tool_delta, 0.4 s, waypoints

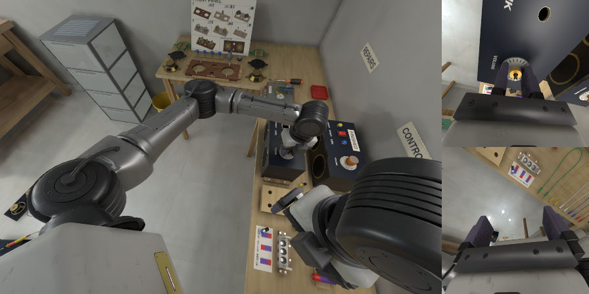R 138 304 12, 0 100 0, 54 0 -84, 94. L 245 504 284, 0 100 0, 100 0 2, 27. Base. Camera 653, 0 86 51, 100 0 0

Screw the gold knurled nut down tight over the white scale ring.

R500500500 L500500500500500498473
